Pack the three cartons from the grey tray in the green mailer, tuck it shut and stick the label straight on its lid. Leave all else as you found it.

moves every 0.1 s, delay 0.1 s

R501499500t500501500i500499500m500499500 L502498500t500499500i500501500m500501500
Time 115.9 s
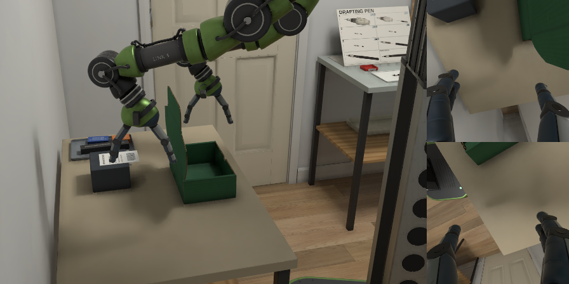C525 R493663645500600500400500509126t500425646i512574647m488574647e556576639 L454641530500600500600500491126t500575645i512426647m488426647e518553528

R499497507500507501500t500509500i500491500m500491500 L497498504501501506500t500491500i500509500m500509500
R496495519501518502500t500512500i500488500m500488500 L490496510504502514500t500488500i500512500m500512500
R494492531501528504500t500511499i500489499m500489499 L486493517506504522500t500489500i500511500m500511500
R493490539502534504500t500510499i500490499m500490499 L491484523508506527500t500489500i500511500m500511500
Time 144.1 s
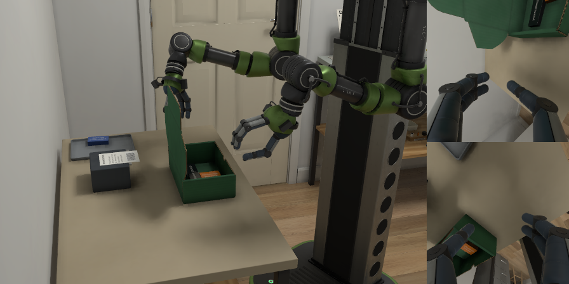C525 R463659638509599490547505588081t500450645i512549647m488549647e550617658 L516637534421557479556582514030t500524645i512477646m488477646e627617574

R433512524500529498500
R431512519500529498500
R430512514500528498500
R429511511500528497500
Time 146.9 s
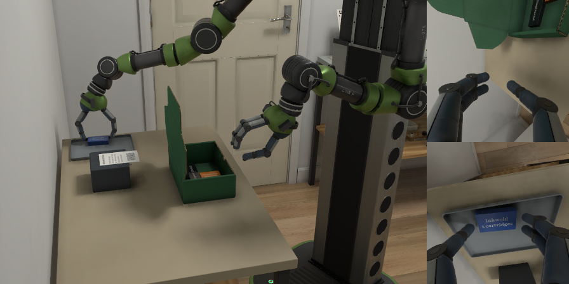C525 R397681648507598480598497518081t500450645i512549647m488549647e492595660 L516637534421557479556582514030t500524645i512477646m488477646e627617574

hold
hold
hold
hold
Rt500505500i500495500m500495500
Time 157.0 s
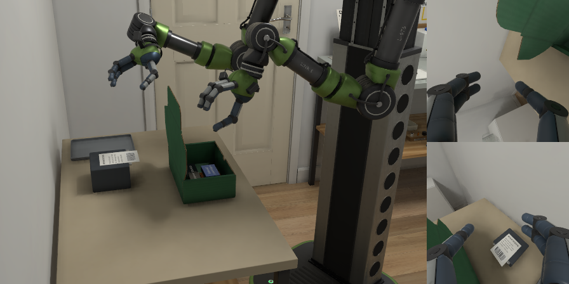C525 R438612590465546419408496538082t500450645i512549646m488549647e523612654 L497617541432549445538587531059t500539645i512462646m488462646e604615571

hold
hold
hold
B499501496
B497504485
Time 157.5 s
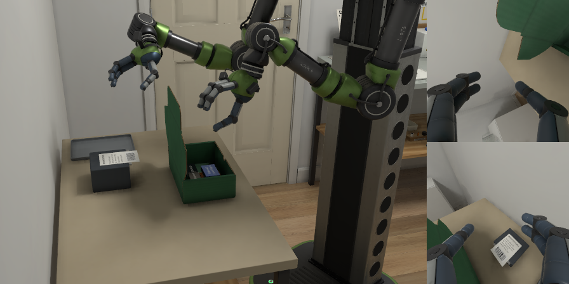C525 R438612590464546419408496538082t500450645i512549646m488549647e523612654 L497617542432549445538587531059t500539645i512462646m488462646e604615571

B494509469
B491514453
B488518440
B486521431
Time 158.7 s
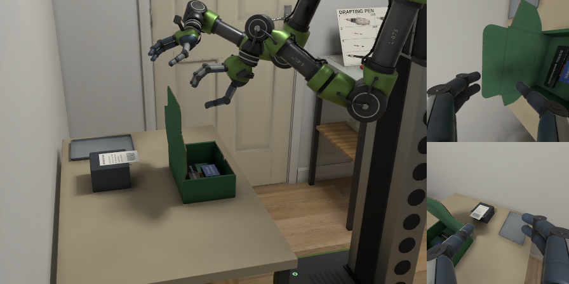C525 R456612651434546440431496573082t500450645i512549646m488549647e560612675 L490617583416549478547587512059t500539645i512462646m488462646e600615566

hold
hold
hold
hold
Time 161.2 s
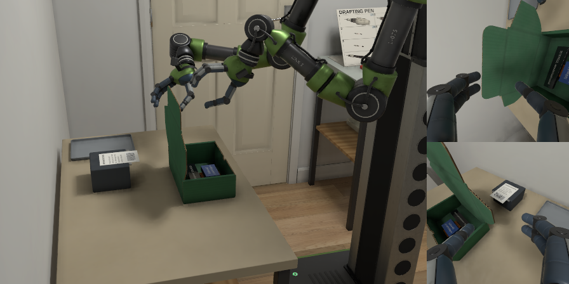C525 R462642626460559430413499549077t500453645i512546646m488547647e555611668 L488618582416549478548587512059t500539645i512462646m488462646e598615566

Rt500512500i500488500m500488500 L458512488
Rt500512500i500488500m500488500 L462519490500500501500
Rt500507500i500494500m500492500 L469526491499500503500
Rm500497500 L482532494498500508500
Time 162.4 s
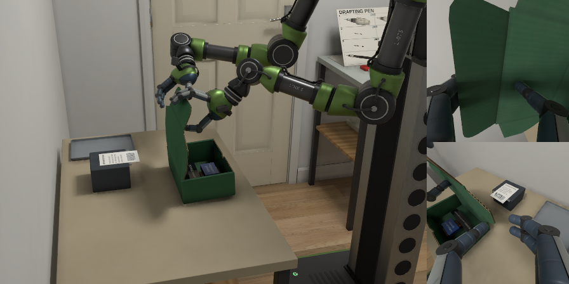C525 R462642626460559430413499549035t500474646i512526647m488526646e555611668 L474633579404510473510599503061t500535645i512456646m488456646e607617563

Rt500499500i500500499 L511515501494501524500t500486497i500518499m500518499
Ri500501500 L511515502494501524500t500516503i500497501m500497501
Ri500501500 L511517502494501523500i500490502m500490502
L509521502495501519500i500489502m500489502
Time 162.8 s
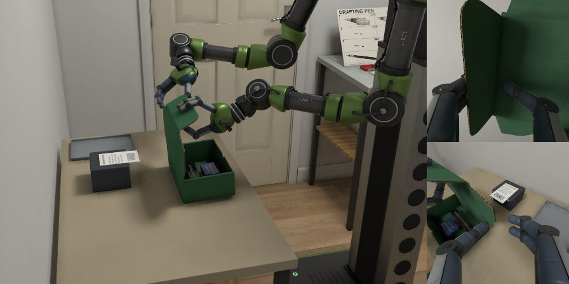C525 R461642626460559430413499549036t500473646i512526646m488526646e555611668 L476636579405484473485599496045t500528644i512466646m488466646e612617561

L507526502497501514500
L504527501498501508500i500499500m500499500
L503524501i500502500m500502500
L502517500i500503499
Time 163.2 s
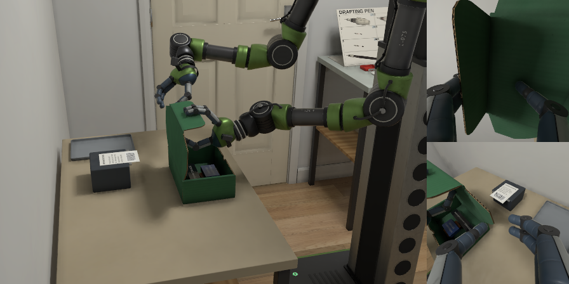C525 R461642626460559430413499549036t500473646i512526646m488526646e555611668 L478643580408469475470595492066t500539645i512456647m488456647e610617562

Li500507499m500507499
L502505500i500509499m500509499
L502499500i500511499m500511499
L501488499501500498500i500511499m500511499
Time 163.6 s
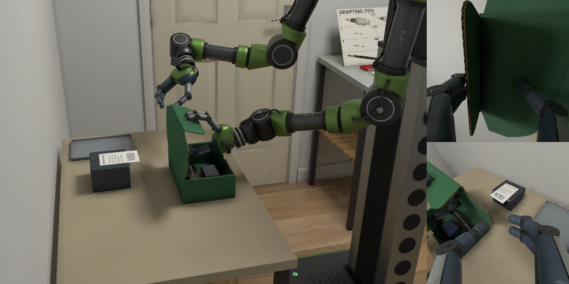C525 R462642626460559430413499549036t500473646i512526646m488526646e555611668 L478646580408468475470595492066t500538645i512455647m488455647e609617562

L501477499501500496500i500512499m500511499
L501467499502500493500i500511499m500510499
L503464500502500491500m500508499
L507462501503500489500
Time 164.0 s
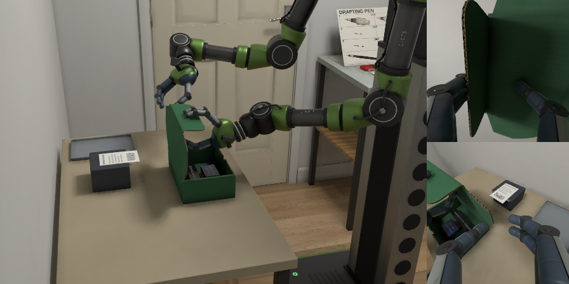C525 R461642626460559430413499549036t500473646i512526646m488526646e555611668 L478639579407473475474596493058t500539645i512465646m488464646e612617561

L511464500505500486500i500502500m500501500
L515473488513502484500i500496501m500496501
L516484473523503481500i500494501m500495501
L514493459531504480500
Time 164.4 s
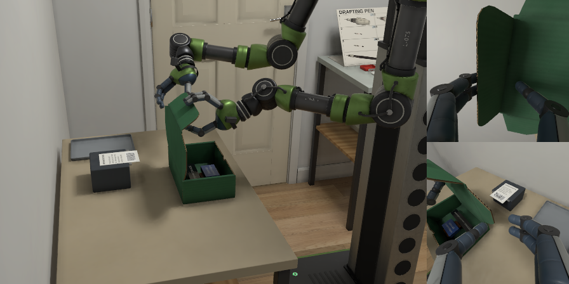C525 R461642626460559430413499549036t500473646i512526646m488526646e555611668 L481630578404490474489599501057t500539645i512466646m488465646e617617559

L511496452535504480500m500497500
L508498449537505480500
L506500448537506480500m500499500
L504502448537506480500
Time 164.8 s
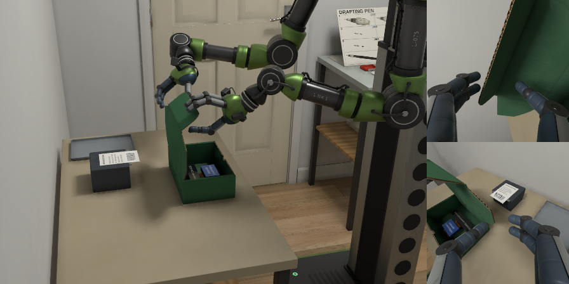C525 R462642626460559430413499549036t500473646i512526646m488526646e555611668 L484630563404521480512592537060t500539645i512462647m488462646e620617559

L502505449537507481500
L500508452537507481500
L499512455537507481500
L498516459537506481500
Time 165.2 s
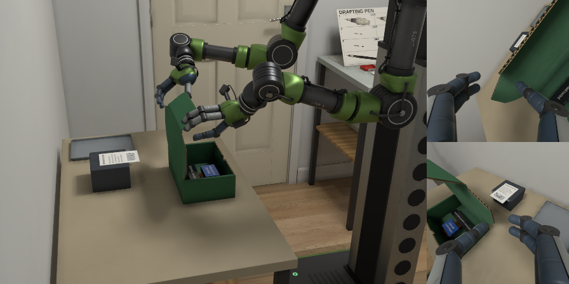C525 R461642626460559430413499549036t500473646i512526646m488526646e555611668 L485633547411545500533565568060t500539645i512462647m488462646e608617557

L498519462537506480500
L498518465536505481500
R501499500 L499516467533505482500
R496499499 L500511472526504486500
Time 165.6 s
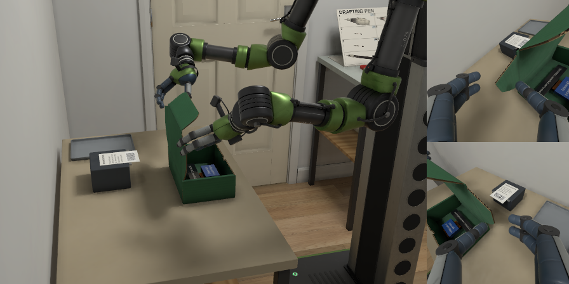C525 R461642626460559430413499549036t500473646i512526646m488526646e555611668 L484639536422557526548526584060t500539645i512462647m488462646e593613546

R491498499500499500500 L501507479519503489500
R491498499 L501503487512502493500
hold
hold
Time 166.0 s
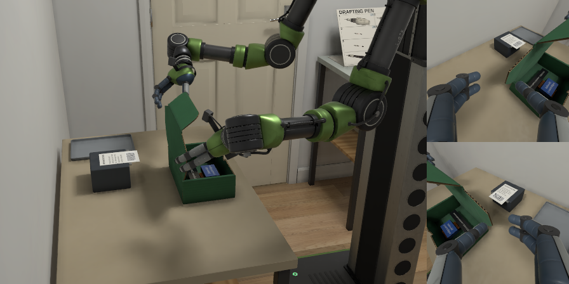C525 R459642626460559430413499548036t500473646i512526646m488526646e552610668 L484642530430559541552503585060t500539645i512462647m488462646e587610540

hold
hold
hold
hold
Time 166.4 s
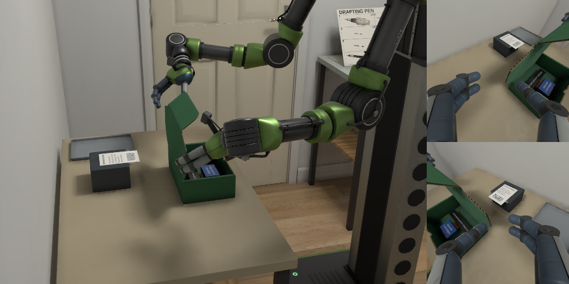C525 R459642626461559429412499548036t500473646i512526646m488526646e552610668 L484642529431559542552500585060t500539645i512462647m488462646e586610539

R500500501 L500499501
hold
L500499501
R501499501
R501499501
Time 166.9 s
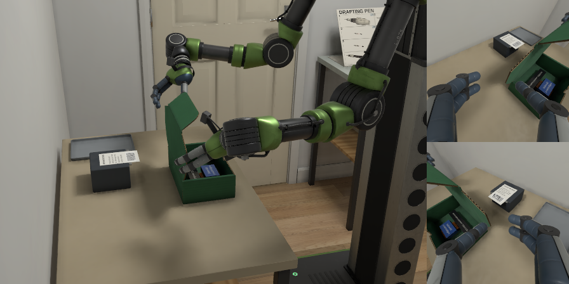C525 R459642626461559429412499548036t500473646i512526646m488526646e552610669 L484642530431559542552500585060t500539645i512462647m488462646e586610539

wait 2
R505503487t500502499i500499500m500499500 L499504513498500500500t500492500i500508500m500508500
R509507475502501501500t500506499i500497500m500497500 L496507524497500500500t500488500i500512500m500512500
R511509467503501500500t500501500i500499500m500499500 L495510532496500498500t500489500i500511500m500512500
R511508468505501499500t500498500 L494508531496500497500t500492498i500506499m500506499
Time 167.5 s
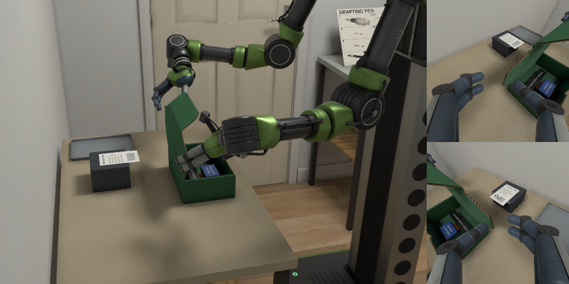C525 R460644620460560431413498549031t500477645i512524646m488524646e554611667 L483644535431560541552502585040t500529646i512472647m488472647e586611541

R509506474505500498500 L495506525497500496500t500497500i500503500m500502500
R506504481504500498500t500498500 L496504518498500497500t500492498i500507499m500506499
R504503488 L498503511499500498500t500483494i500514496m500514496
R502501495 Lt500497500i500503500m500502500
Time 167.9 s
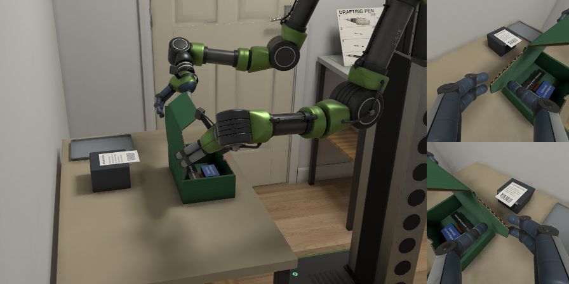C525 R462646614461564433413498549034t500474645i512525646m488524646e555611665 L481646541433564539552503585028t500522644i512477646m488477646e586611544

Lt500507503i500495502m500495502
Lt500511504
Li500495501m500496501
hold
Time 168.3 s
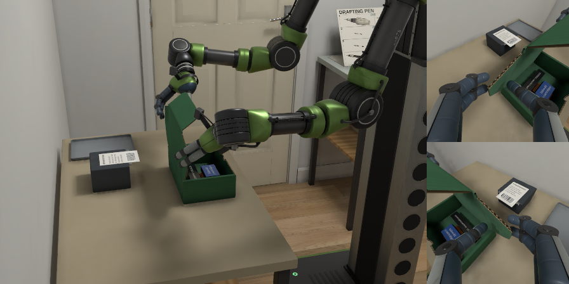C525 R462646613461564434413498549034t500474645i512525646m488524646e555611664 L481646542434564539552502585033t500526646i512475647m488475647e586611544

R501499500500501500500t500504500i500496500m500496500 L501499500500499500500t500495500i500506500m500505500
R502500500500502500500 L502498501500498499500i500506500
R503500499500503500500t500504500i500496500m500496500 L503498501500496499500t500495500i500506500m500505500
R504500500500503500500t500504500i500496500m500496500 L504499502500496500500t500495500i500506500m500505500
R504499500500504500500t500504500i500496500m500496500 L504499501500495500500t500495500i500506500m500505500
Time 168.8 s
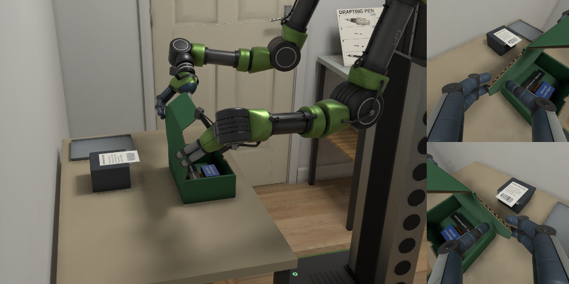C525 R463646613460564435414498551026t500478645i512521646m488521646e557612664 L481646542434565537550502586023t500520646i512481647m488480647e588612545

R504499500500504500500t500504500i500496500m500501500 L503499501500496500500t500495500i500506500m500506500
R503499500500505500500t500504500i500496500 L503499501500496500500t500495500i500506500m500500499
R503500500500505500500t500504500i500496500 L503500502500496500500t500495500i500506500
R504500500500505500500t500504500i500496500 L503500502500495500500t500500499i500506500
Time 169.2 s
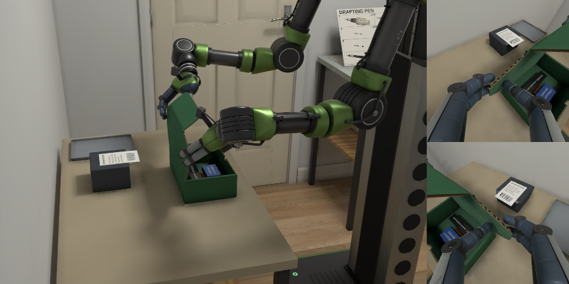C525 R463646613457564437416498554019t500483645i512516646m488521646e559612664 L482646542432565534546502589013t500515646i512488647m488482647e590612546

R505500501500505500500t500504500i500496500 L504500502500494500500t500501500i500506500
R505499501500506500500t500504500i500496500 L504500502500493501500t500496499i500503499m500503500
R505500500500508500500t500504500i500496500 L505500502500492501500t500488496i500506496m500508498
R507501499500511500500t500502500i500496500 L506501504500490500500t500483493i500509495m500513496
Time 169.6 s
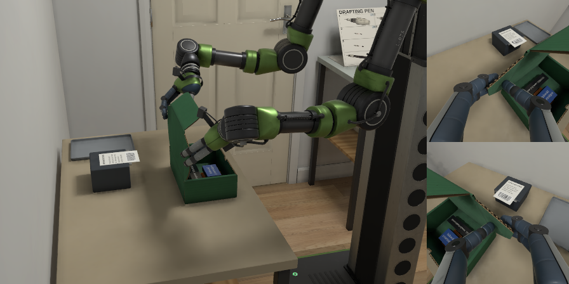C525 R464646613454564439419498559013t500487645i512512646m488522647e562613664 L483646543430565530542502591010t500514646i512494647m488481647e592613548

R509501498500514500500t500498500i500496500 L508501506500486499500t500484493i500509495m500514495
R512502498500518499500i500496500 L509502507500482499500i500510495m500514495
R513502497500520499500i500496500 L510502508500479499500
R514502497500521499500t500504499i500498499m500497499 L510503509500478499500
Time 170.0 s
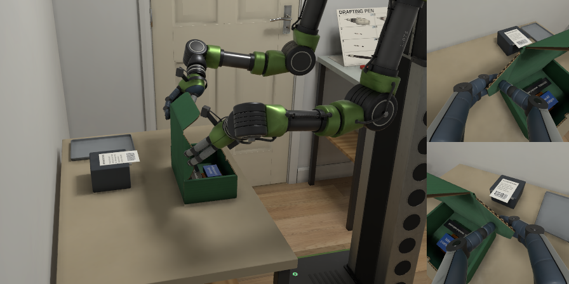C525 R466647613447565446428498569012t500487645i512508647m488523647e569615664 L484646544427565521529502596003t500509644i512496645m488484646e599615551

R514501495500521499500t500511496i500494497m500492498 L510503511500478499500i500510495
R515502494500521499500t500516493i500490495m500487496 L509503512501478499500
R515502492500521499500t500515493i500490495m500486495 L509504514501478499500
R515502491500521499500i500489495m500486495 L509504515501479499500
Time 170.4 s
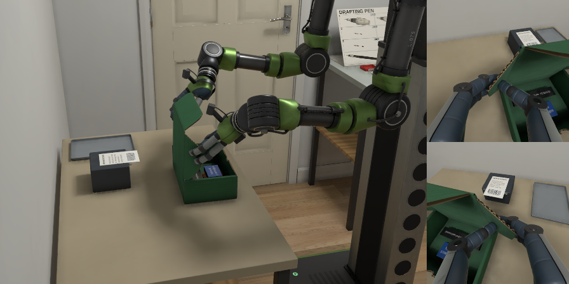C525 R471648611436566461448499585004t500492643i512506645m488520646e583617665 L488647547425566502504502600001t500508644i512496645m488485646e611617558

R516502490500521499500t500510496 L510504517501479499500
R516502490499521500500i500488494m500489497 L509505518501479500500t500490496i500512495
R516503488497521501500 L508506518502479502500
R516505488496521503500i500487494m500492498 L508507518502479504500
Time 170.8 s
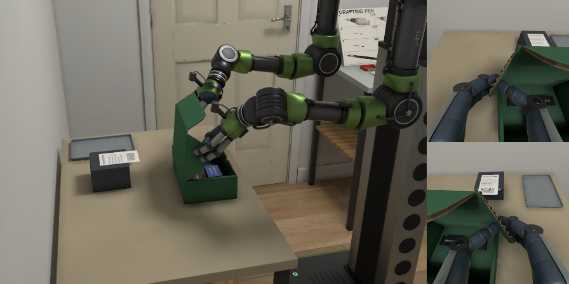C525 R475648609429567477468499595000t500495643i512506645m488516645e591617667 L490648551427567485481501598000t500506643i512495645m488486645e620617560

R516507487495520504500 L508509518503480506500i500514493
R517509489494515507500i500485493m500495498 L510511517502484509500
R518512493494508512500 L512514514500492513500
R518516498495500516500m500497499 L515518510497499515500m500507497
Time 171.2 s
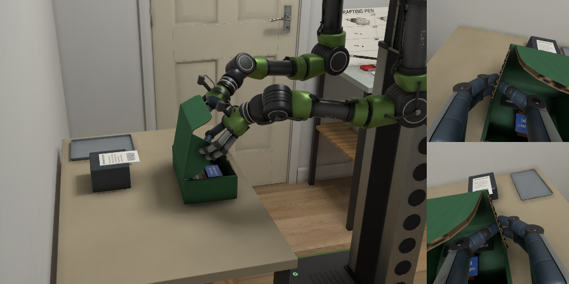C525 R479650606422562489489504599000t500495643i512508646m488513644e598616671 L493650556427562471461496592000t500507643i512494646m488489645e628616560

R518520502497495518500i500483492m500499500 L517520506494505517500
R516522504499492518500 L517523503492508517500i500516492m500504498
R515524505501490518500 L516524502491510516500
R511521505501492515500t500507496i500484493m500496498 L512521500492508513500
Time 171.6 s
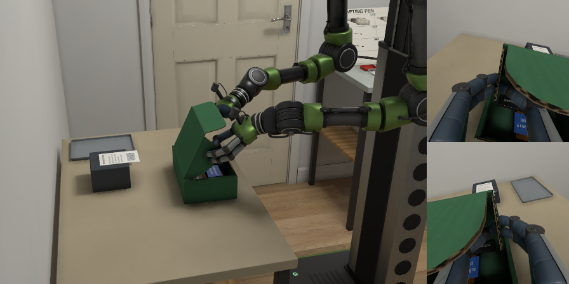C525 R485654607413546483484505599000t500494643i512508646m488512644e605615675 L498655558416546471466495594000t500507644i512493646m488490644e636615560

R506515503501494510500
Rt500508496i500483492 L502507500497503504500
hold
hold
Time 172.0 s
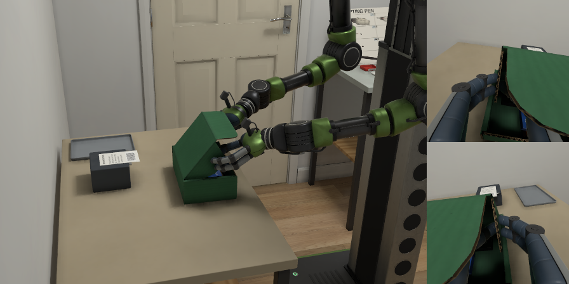C525 R487658608409536478478502597000t500494643i512508645m488511643e607615676 L500658558411536474471498596000t500507644i512493645m488491644e638615561

Li500518491m500502499
hold
Lt500493497i500514494
L500501501t500497499i500505498m500501500
Lt500501500i500499500m500499500
L501501502t500502500i500498500m500498500
L502500502t500503500i500497500m500497500
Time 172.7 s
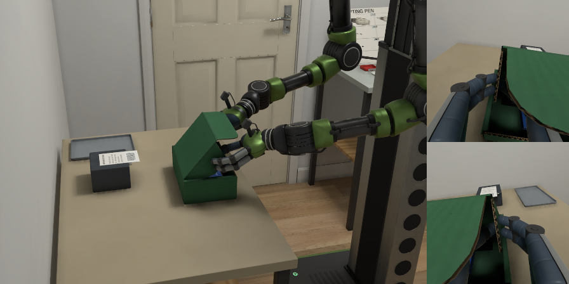C525 R487658608409535478478503597000t500494643i512508645m488511643e607615676 L500659558410536474472498596002t500509644i512490646m488489644e638615561

L506500502t500504500i500497500m500496500
L511500502t500514501i500486500m500485501
L520500504t500522501i500475499m500474501
L529498505500500499500t500528501i500471500m500470501
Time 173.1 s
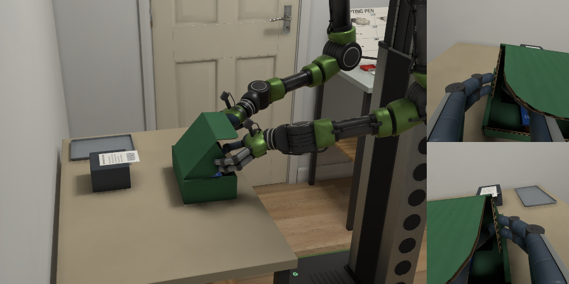C525 R487658608409536478478503597000t500494643i512507645m488511643e607615676 L502659559410536474472498596021t500518645i512481646m488479645e639614561

L541491502502501493500t500522500m500480500
L550482499503503485500t500513500i500490500m500493500
L549470499505503476500i500497500
L542461501506502469500
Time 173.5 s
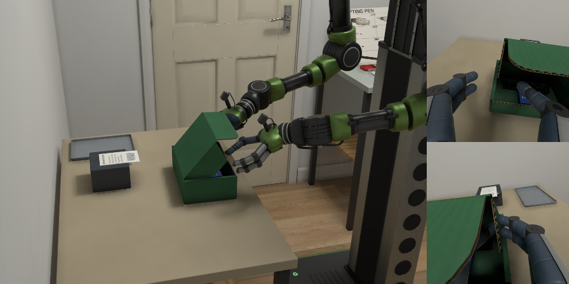C525 R487658608409535478477503597000t500494643i512507645m488511643e607615676 L517654560415547478474499597069t500543645i512457646m488456646e653610563

L526454506507499465500
L512451510507495463500
L493451514506490463500
L478452518506486463500
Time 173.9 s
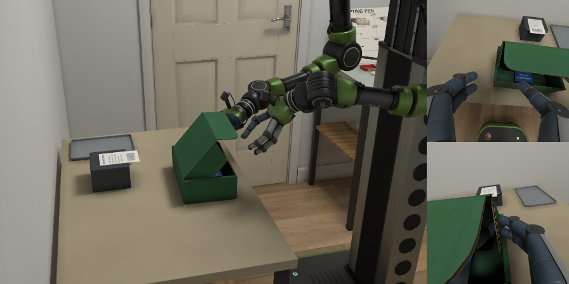C525 R487658608409535478477503597000t500493643i512507645m488511643e607615676 L523643563434573482474500597070t500544646i512457646m488457646e652610562

Rt500508497 L461458520505483464500
L448466522504482465500
L438479520503481466500
Rt500509496i500483493m500497499 L435493518503481469500
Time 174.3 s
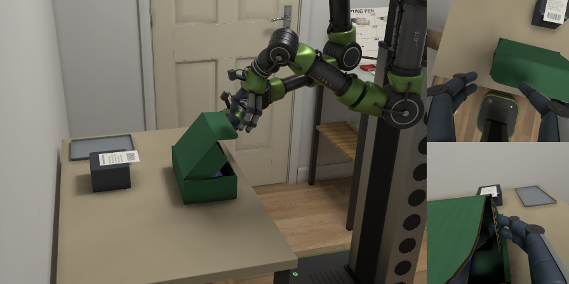C525 R487658608409536478478502597000t500493644i512507645m488510643e607615676 L510631569475594478457509590070t500544646i512457646m488457646e607617560

L443508513502484474500
L456520508502488481500
L472525504501493489500
L485524501501496494500
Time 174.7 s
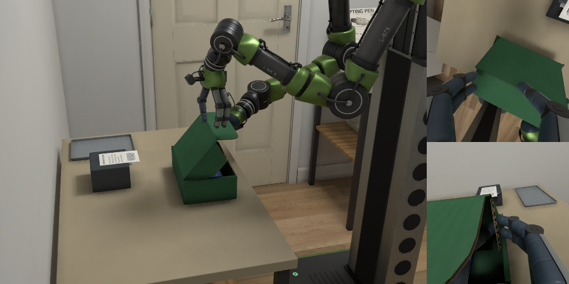C525 R487658608409536478477503597000t500493644i512507646m488510643e607615676 L495635573503598479447520583070t500544646i512457646m488457646e582611562

L494516500
L499509500
hold
hold
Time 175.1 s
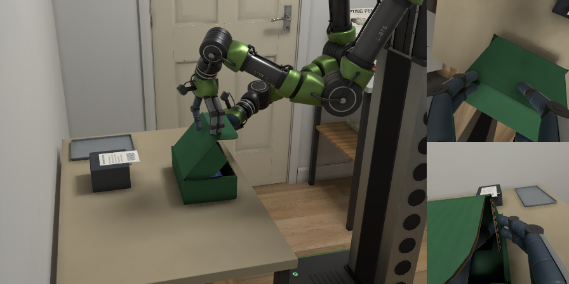C525 R487658608409536478477503597000t500493644i512507646m488510643e607615676 L493639573505598479447520582070t500544646i512457646m488457646e580610563

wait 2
Rt500505498i500490496m500498499
R501502500t500501500i500499500m500499500
R502502500t500499500i500501500m500501500
R503502500t500497500i500502500m500503500
R507501501t500496499i500503499m500504500
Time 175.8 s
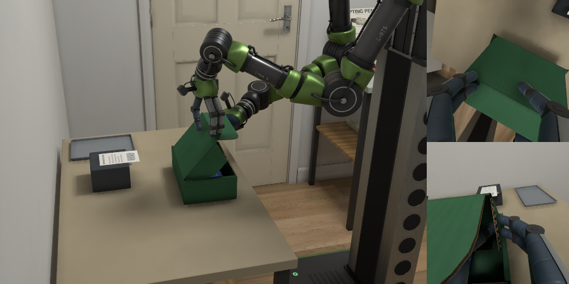C525 R487659608409536478477502597002t500491644i512509646m488511643e607615676 L493640573505598479447520582070t500544646i512457646m488457646e581610562

R513500502t500492500i500509500m500508501
R524499505t500492501i500510500m500507502
R533499508501500500500t500493502i500507501m500504503 Lm500500501
R540497513506497498500t500496501m500501502
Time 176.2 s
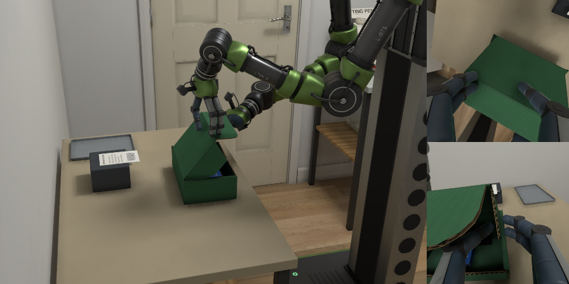C525 R491659609409536478477502597017t500483644i512517646m488518645e609614678 L493640573505598479447520582070t500544646i512457646m488457646e581610562

R541495518513494496500
R538493521521490494500
R533493522527488492500t500499500
R530494520531486491500m500501500
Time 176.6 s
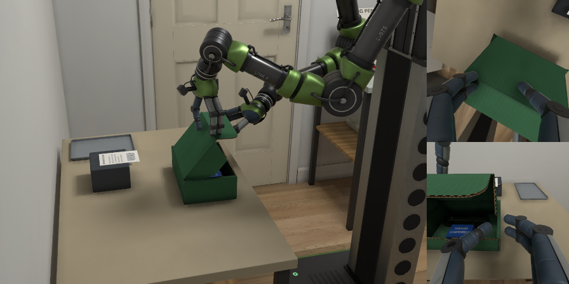C525 R505657615413545477468486594021t500480645i512519647m488518646e621609684 L493639573505598479447521582070t500544646i512457646m488457647e581610563

R528495515533484491500
R527496507533482492500 L504503500
R527497498533479494500 L507506500
R527498488532477495500 L510508501m500501500
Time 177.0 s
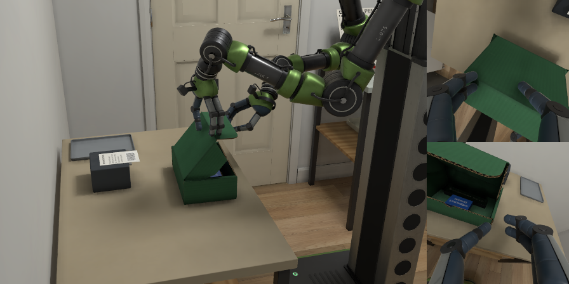C525 R514656618422559480449459576022t500480645i512519647m488519646e623608686 L493640573505598479447521582070t500544646i512457646m488457647e581610562

R526499482532476495500 L510509501
R526499478532475495500 L510510502
R525499476531475495500 L510510502
R522500471530474495500 L510511502
